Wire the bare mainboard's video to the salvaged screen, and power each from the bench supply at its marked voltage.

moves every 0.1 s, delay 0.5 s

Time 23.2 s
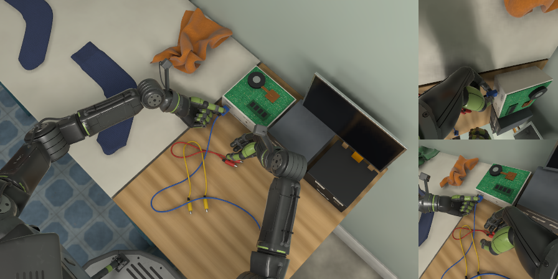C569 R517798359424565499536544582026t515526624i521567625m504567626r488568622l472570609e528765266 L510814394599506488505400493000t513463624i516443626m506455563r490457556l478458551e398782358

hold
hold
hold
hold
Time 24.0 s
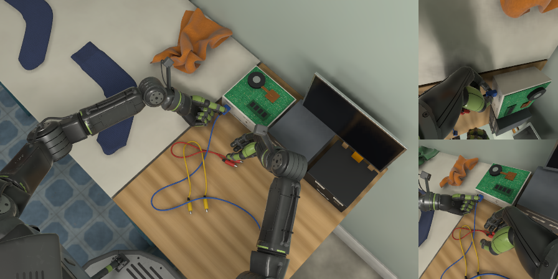C569 R518798359424565499536544582026t515526624i521567625m504567626r488568622l472570609e528765266 L511814395599507488506400493000t511462623i516443626m506455563r490457556l478458551e400782358

L503494506501499497500
L503496506500499496500
L504496505499498496500
L505497504499498496500
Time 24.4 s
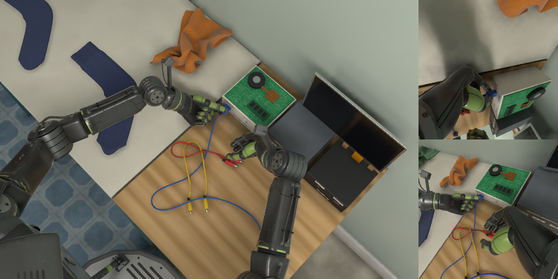C569 R518798359424565499536544582026t515526624i521567625m504567626r488568622l472570609e528765266 L511814395599508488507401492000t511462623i516442626m506455563r490457556l478458551e401781359

L506496503500499497500
L506495502501499498500
L505494503502499498500
L504494504
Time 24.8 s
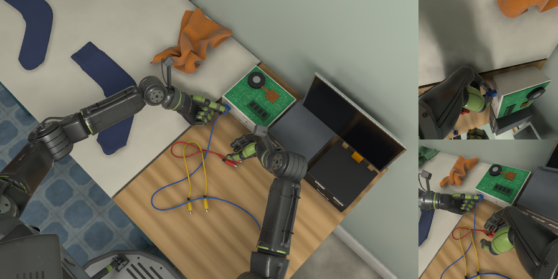C569 R518798359424565499536544582026t515526624i521567625m504567626r488568622l472570609e528765266 L511814395599506487505400493000t511462623i516442626m506455563r490457556l478458551e401782358

hold
hold
hold
L502495502t507476490i506531485
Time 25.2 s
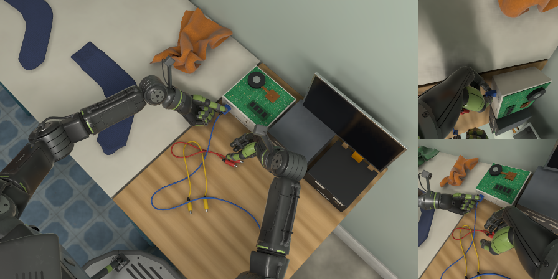C569 R517798359424565498536544582026t515526624i521567625m504567626r488568622l472570609e528765266 L511814395599507488506400494000t510462623i516443626m506455563r490457556l478458551e401781358

L500496500t507477491i506529486
L498498498t506479491i505528487
L497499496t506479492i505527488
L497499496t505480492i505526488
Lt503483494i504523491
Lt503481493i504524490
